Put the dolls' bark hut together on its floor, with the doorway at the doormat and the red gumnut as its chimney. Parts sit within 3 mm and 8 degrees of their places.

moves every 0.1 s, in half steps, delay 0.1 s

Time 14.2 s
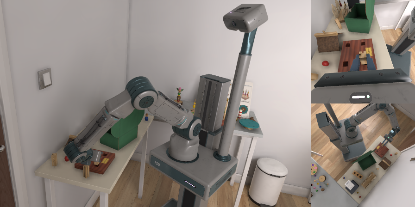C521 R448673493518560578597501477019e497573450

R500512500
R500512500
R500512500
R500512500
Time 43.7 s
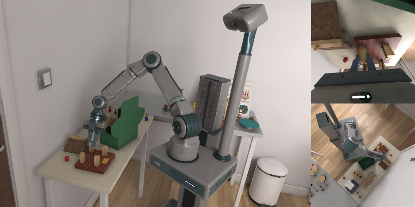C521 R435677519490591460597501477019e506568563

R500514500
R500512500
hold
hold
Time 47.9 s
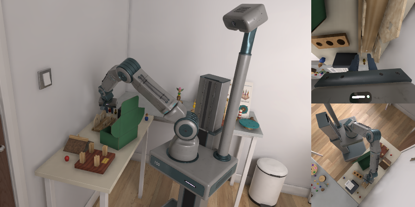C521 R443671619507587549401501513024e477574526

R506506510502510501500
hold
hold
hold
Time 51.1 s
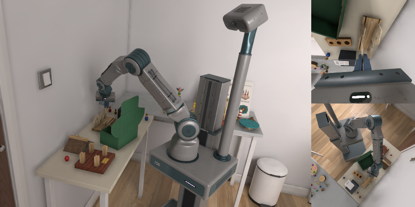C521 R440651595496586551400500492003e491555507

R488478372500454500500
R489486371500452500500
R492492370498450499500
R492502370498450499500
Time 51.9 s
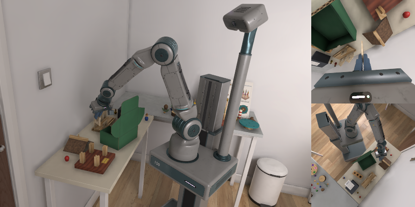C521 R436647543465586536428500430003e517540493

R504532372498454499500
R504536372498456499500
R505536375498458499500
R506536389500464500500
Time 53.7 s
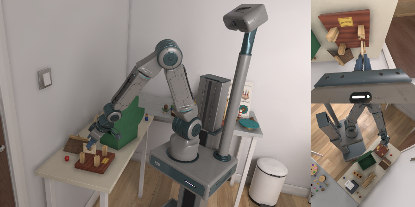C521 R438662495452587512477501403003e520541482

R500512500
R500512500
R500512500
R500512500
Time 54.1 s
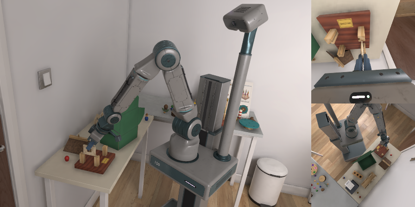C521 R438664495452587512477501403003e518542481

R500512500
R502512501
R502512501
R500512500
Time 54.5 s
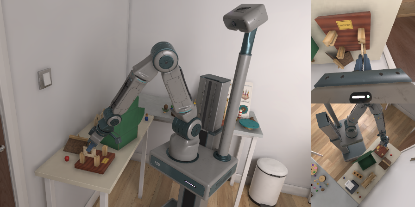C521 R438667495452587512477501403003e516544479

R500512500
R500512500
R500512500
R500512500
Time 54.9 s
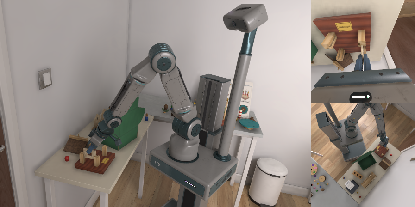C521 R438669495452587512477501403003e514545478

R500512500
R500512500
R500512500
R500512500
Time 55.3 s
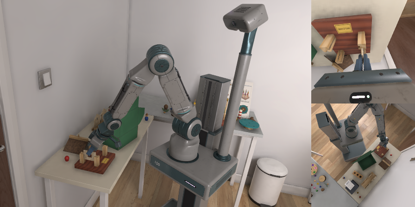C521 R438672495452587512477501403003e512546477

R500512500
R500512500
R500512500
R500512500
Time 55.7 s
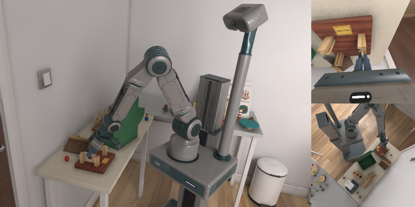C521 R438674495452587512477501403003e510548475

R500512500
R500512500
R500508500
hold
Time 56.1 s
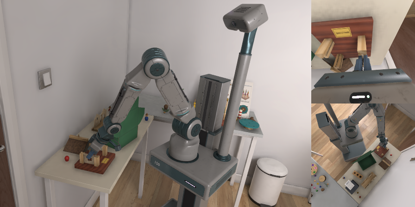C521 R438677495451587512477501403003e508550474

R500500500
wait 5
R500500500500500500515
hold
hold
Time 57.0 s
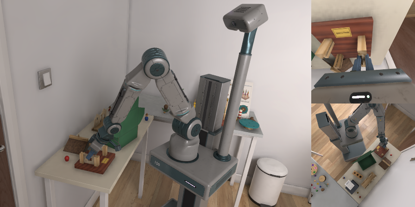C521 R438677495451587512477501403018e508550474

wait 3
R500486500
R499468502502500501506
R499438511
R496416523500500500500
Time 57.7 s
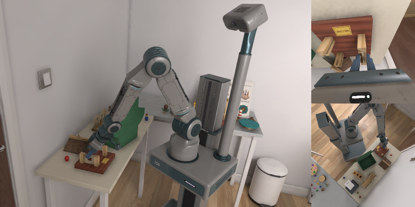C521 R438674496451586512477501403020e510548475

R490412559498508499500
R485426593498516495500
R484454617496532491500
R486474629495548488500
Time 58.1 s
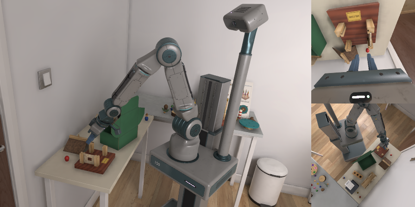C521 R436658506453587514472501404024e520539490

R491492632492558486500
R494502631490562485500
R498512632490564485500
R501518631489566487500
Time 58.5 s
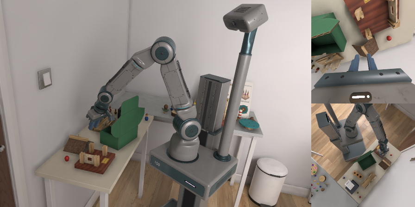C521 R434654533469592524439500421024e514541499

R505522628485566490500
R506526626484566491500
R509532624483564493500
R511536620485564494500
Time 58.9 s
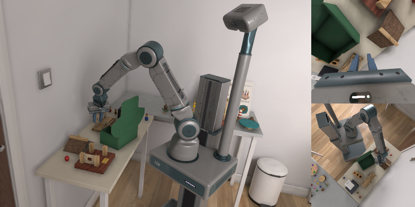C521 R435659559489596524410500457024e500548507

R513540621484562496500
R511542616485560498500
R508542601487550502500
R506536584489540503500
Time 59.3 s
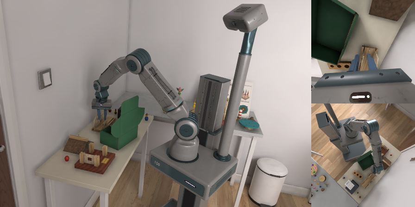C521 R437667584501599515400501501024e488560522

R504524555494526503500
R502514533497514501500
R500506512500506500500
hold
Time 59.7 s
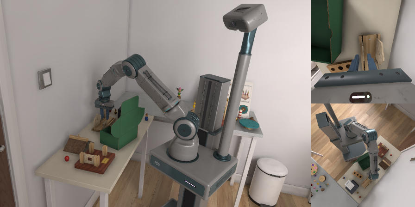C521 R438672597502600509402500522024e484568532

hold
hold
R500498500
hold
hold
R500498500
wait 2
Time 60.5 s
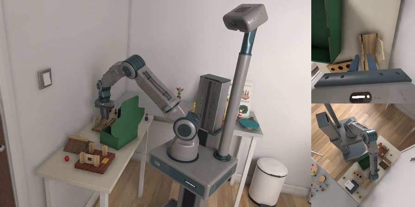C521 R438672597503599510403500523024e483568532

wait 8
R501510498
R501520498
R502534501
R502540501
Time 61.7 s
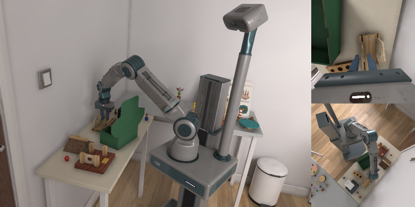C521 R438675597503599510403500523024e483569532

R500534500
R498520499
hold
hold
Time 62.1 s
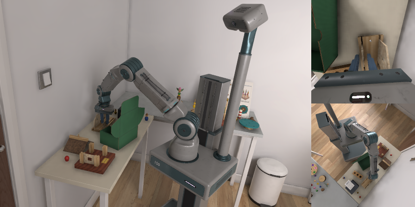C521 R438681597503599510403500523024e481572534

hold
R500500500500500500476
hold
hold
hold
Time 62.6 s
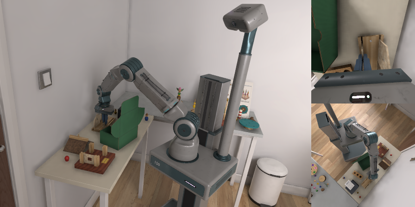C521 R438681597503600510403500523003e481572534

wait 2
R500486500
R501466498500496500500
R502434485500482500500
R502412467500466500500
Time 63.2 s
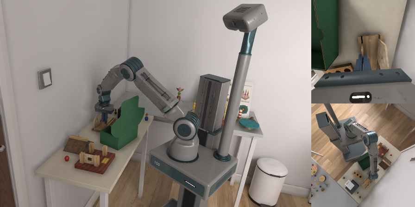C521 R438678597503600510402501522003e482571533

R505404437501450498500
R508412411501438498500
R508430390501432498500
R509448380498430499500
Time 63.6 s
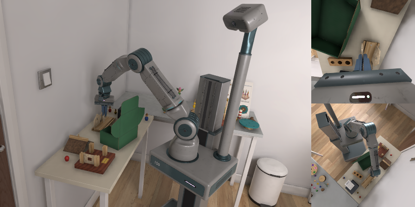C521 R439660585500599511401501489003e492557525

R508470374498430499500
R509484372498428499500
R509500368498428499500
R509512368498430499500
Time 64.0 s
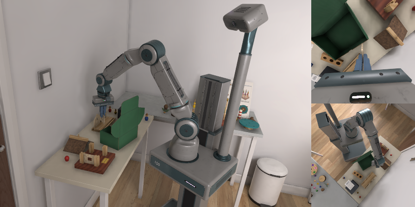C521 R441653560495599509418501443003e505546515

R509524368498432499500
R509528372498434499500
R510528387498444499500e512494486
R510526407500456500500
